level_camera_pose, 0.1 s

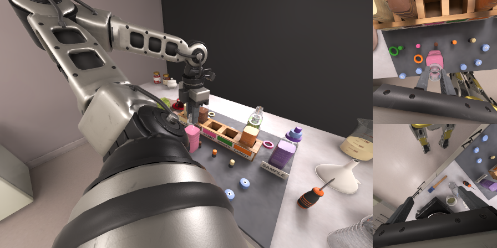R 308 83 -72, 0 100 0, -28 0 96, 110. L 21 265 393, 0 100 0, 50 0 -87, 25. Base. Head 74 37. Camera 463, 0 60 80, 100 0 0
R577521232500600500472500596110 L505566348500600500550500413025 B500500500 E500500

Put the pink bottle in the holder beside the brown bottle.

L511558354500600500550500413000 E499500
